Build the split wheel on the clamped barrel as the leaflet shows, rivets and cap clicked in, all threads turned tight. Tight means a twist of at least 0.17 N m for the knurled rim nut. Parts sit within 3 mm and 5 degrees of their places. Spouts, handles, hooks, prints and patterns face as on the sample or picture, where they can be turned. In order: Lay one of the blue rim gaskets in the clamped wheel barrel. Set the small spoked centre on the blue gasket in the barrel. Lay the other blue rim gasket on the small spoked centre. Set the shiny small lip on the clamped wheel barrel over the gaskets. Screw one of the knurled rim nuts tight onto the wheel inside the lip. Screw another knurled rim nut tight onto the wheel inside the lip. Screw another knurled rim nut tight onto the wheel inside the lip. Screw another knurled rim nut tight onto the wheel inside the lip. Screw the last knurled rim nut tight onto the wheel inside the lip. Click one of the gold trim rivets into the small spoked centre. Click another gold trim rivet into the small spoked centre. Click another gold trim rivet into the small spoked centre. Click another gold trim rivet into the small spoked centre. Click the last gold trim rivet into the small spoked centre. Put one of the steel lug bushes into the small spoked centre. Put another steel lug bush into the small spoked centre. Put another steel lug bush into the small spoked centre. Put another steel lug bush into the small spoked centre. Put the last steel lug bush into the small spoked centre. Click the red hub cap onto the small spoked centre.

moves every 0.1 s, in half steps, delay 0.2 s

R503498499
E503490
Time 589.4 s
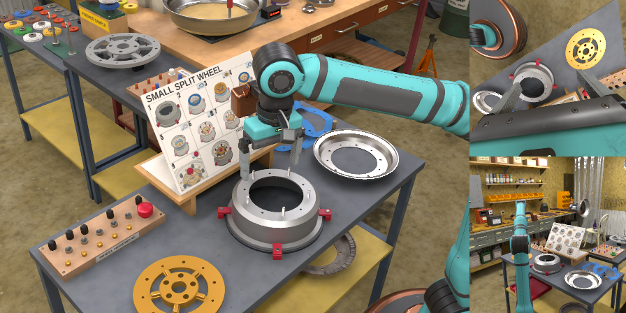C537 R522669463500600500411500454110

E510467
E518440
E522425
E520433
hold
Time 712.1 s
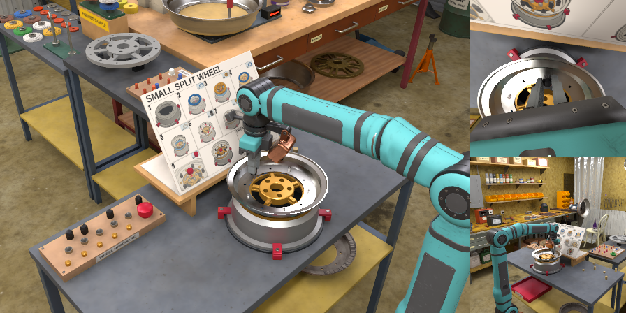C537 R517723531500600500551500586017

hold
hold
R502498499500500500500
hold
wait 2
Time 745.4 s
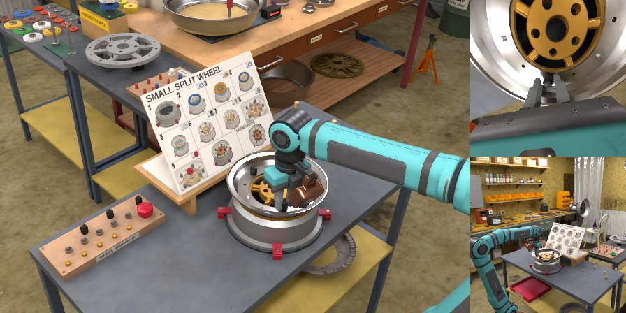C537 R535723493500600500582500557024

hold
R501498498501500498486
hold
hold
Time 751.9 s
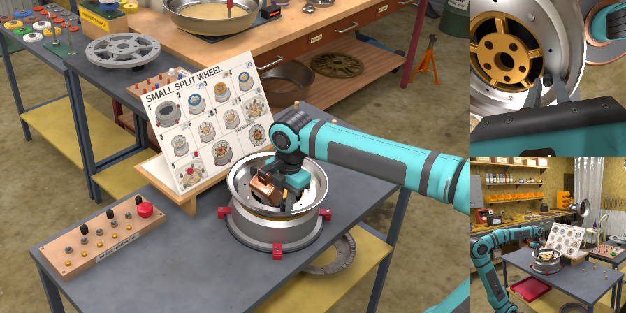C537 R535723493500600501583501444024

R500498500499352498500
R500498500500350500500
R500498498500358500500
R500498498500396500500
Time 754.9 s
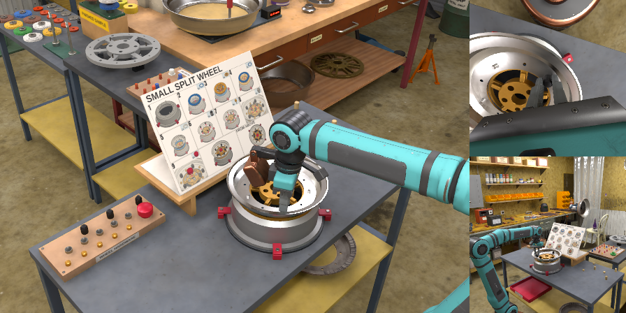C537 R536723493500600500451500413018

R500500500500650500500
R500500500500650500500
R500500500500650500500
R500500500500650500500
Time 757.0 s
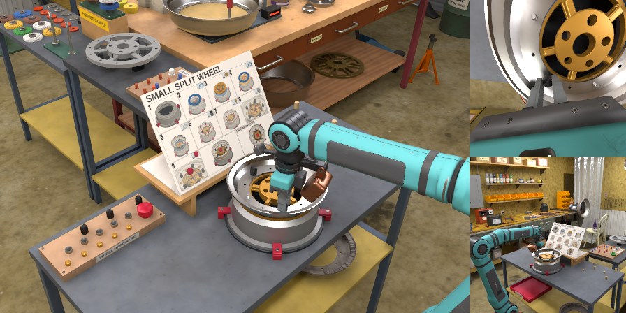C537 R535723493500600500541500591026

R502498498502356500500
R502498498502354500500
R500498498502354500500
R501498498500354500500
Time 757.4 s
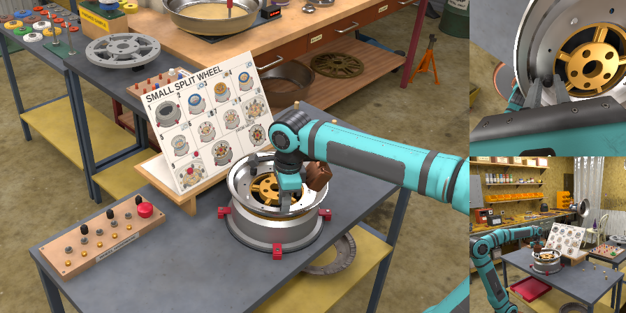C537 R535724493500600500467500594025

R501498498500354500500
R501498499500354500500
R502498499500354500500
R501498497500354500500
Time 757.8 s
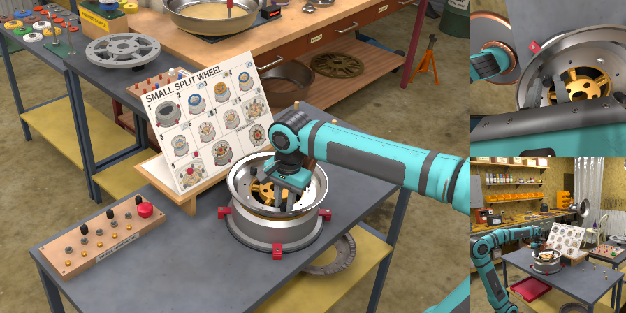C537 R535724493500600500409500541025

R500498498500354500500
R500498498500352502500
R501498498499352502500
R503498499500354500500
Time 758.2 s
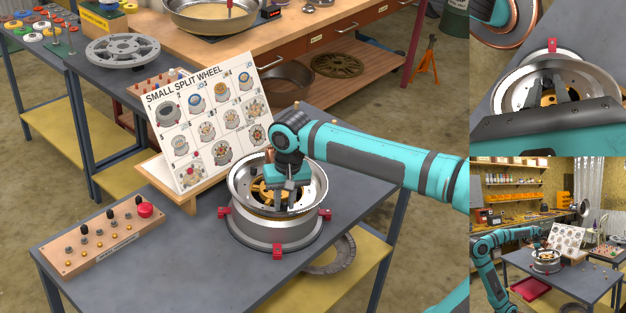C537 R535724493500600500408500461025

R501498498500354500500
R502498499500354500500
R502498499500354500500
R502498500500354500500
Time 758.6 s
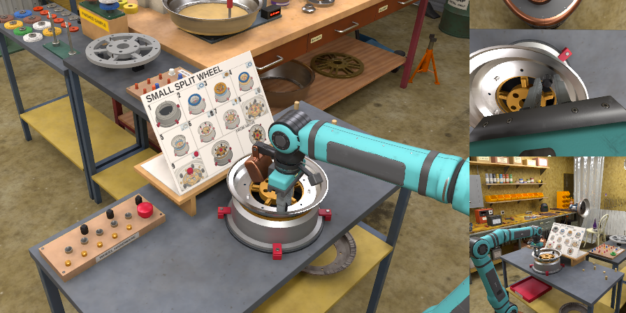C537 R535724493500600500456500410025

R502498500500354500500
R500498498500354500500
R501498498500354500500
R501498498500354500500
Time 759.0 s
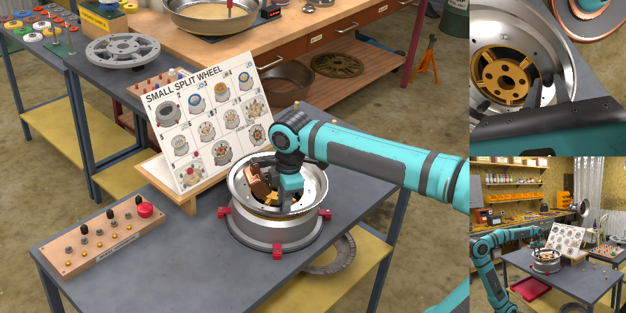C537 R535724493500600500545500410025

R501498499500354500500
R502498499500354500500
R501498497500354500500
R502498498500354500500
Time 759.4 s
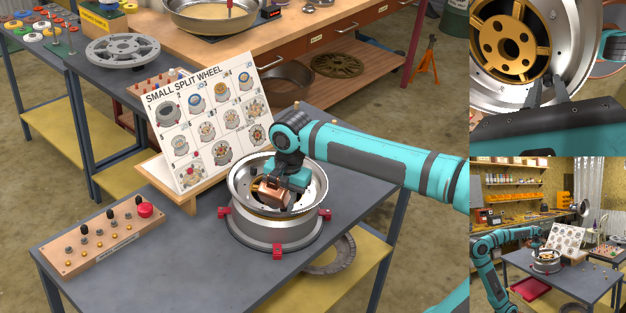C537 R535724493500600500596500471025

R500498498500378500500
R500498500500420498500
hold
hold
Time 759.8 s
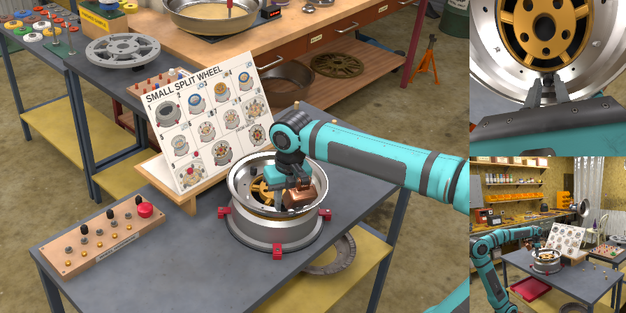C537 R535723493499600500589501545025

hold
hold
R501498498500500500486
hold
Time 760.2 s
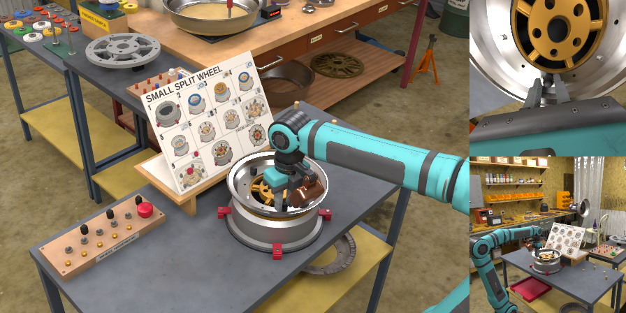C537 R535724493500600500584500554025

hold
hold
R501498498499526502500
R501498498499568502492
R501498498500610500500
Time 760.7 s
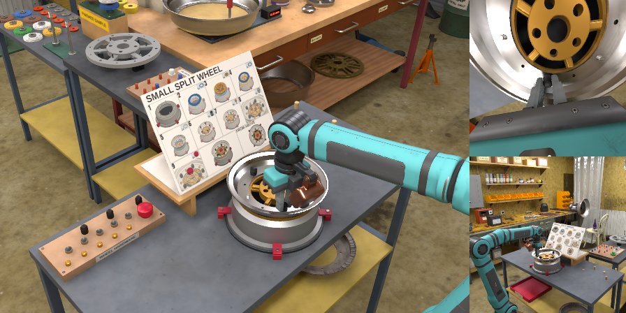C537 R535723494500600500584500554017

R501498498500634500500
R501498498500644500500
R500498498500646502500
R500498498500646502500
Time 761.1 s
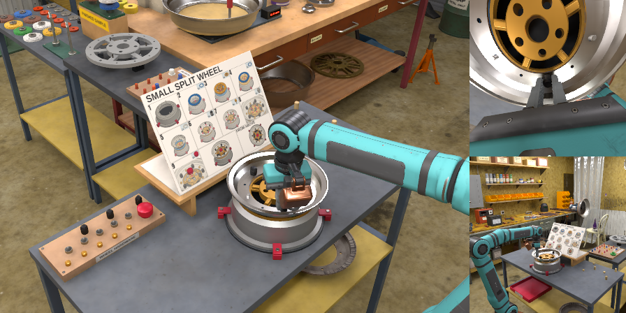C537 R535724494500600500600500499017

R499498498501646502500
R499498498500646500500
R500498497500646500500
R500500497502646501500
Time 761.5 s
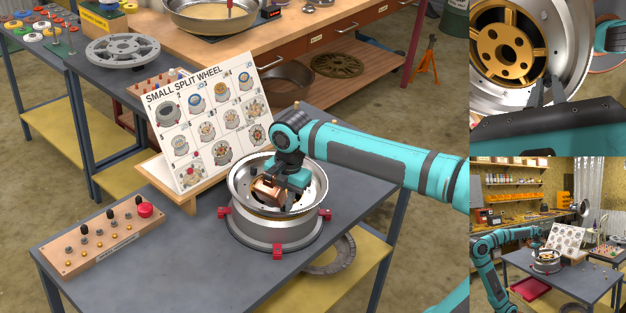C537 R536724493500600500575500434017

R499500497502648501500
R499500498500648500500
R498500498500648500500
R500500498500646500500
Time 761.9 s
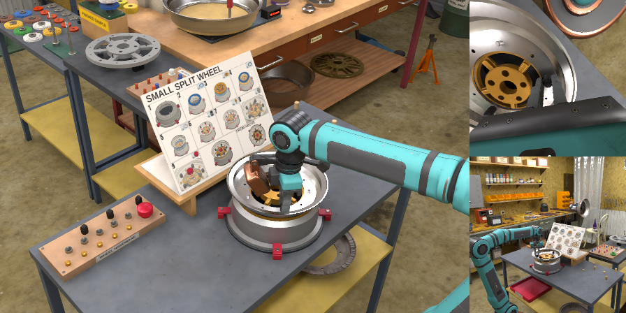C537 R536724493500600500493500400017

R499500498500646500500
R500500500500646500500
R500500500500646500500
R500500500500646500500
